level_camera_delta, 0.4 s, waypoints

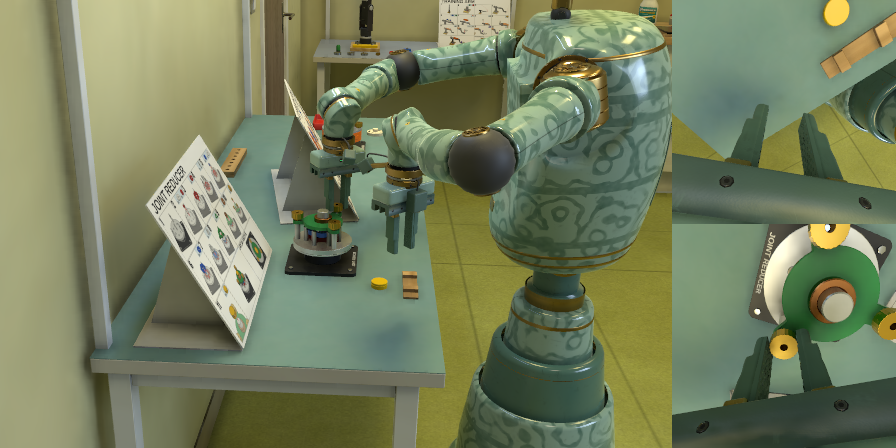R 12 601 1605, 0 100 1, -88 0 -47, 24. L 128 574 1326, 0 100 1, 79 0 62, 30. Base. Camera 1538, 1 37 93, 100 -2 0

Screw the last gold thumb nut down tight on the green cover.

R502500498500604501476 L500500500500500500500 B500500500
